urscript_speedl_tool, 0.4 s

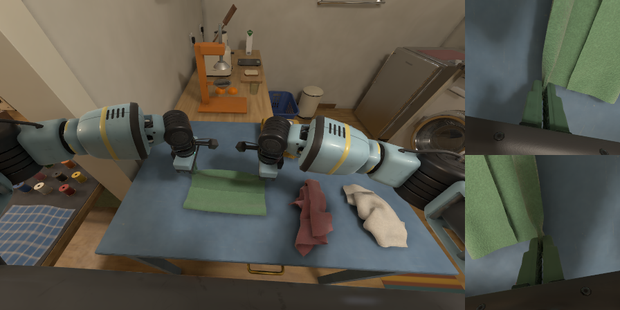R 106 465 319, 1 99 10, 10 -10 99, 4. L -140 463 344, 0 99 11, -9 11 -99, 4. Base. Head 3 48. Camera 1333, 0 74 67, 100 0 0

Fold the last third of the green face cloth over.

speedl(in_tool([0.000, -0.055, -0.023, -0.20, 0.00, 0.00]), a=5) # right
rq_move(255) # right
speedl(in_tool([-0.001, 0.055, -0.021, 0.20, 0.00, 0.00]), a=5) # left
rq_move(255) # left
set_base([0.000, 0.000, 0.000])
set_head([0.00, 0.00])
